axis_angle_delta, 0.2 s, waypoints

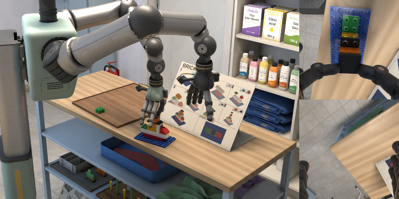R 550 -303 1143, 0 0 -100, 0 100 0, 126, tips 0 -75 145, 23 74 147, 0 74 147, -23 74 147. L 479 20 974, 2 1 -100, 75 66 2, 25, tips 0 22 129, 23 -78 145, 0 -21 130, -23 -83 143. Base. Camera -65 -1720 1835, 26 88 -39, 96 -28 1

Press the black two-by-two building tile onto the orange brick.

right position: 0.0 -0.1 0.0; rotation: -0.74 -0.67 -0.01 0.1
left position: 0.0 0.0 -0.1; rotation: -0.36 0.32 -0.88 0.6; gripper: 1.0; thumb: 0.0 -1.1 -0.5; index: 0.0 0.0 0.0; middle: 0.0 1.5 -0.7; ring: 0.0 0.0 0.0
base: 0.0 0.0 0.0
